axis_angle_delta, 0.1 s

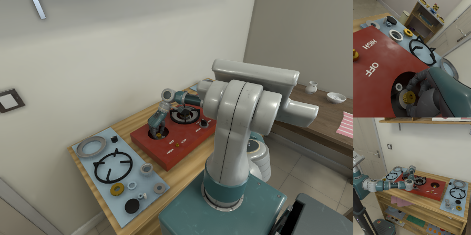R 555 -229 903, 0 2 -100, 6 100 2, 14, tips 7 26 124, 25 66 125, 6 45 70, -10 42 62, -22 40 56. Base. Camera -24 183 1558, 57 -55 -61, -71 -70 -4

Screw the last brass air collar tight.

position: 0.0 0.0 0.0; gripper: 0.3; thumb: -0.5 0.9 0.0; index: 0.5 -0.9 0.0; middle: 0.0 0.0 -0.1; ring: 0.0 0.0 0.0; little: 0.0 0.0 0.0
base: 0.0 0.0 0.0
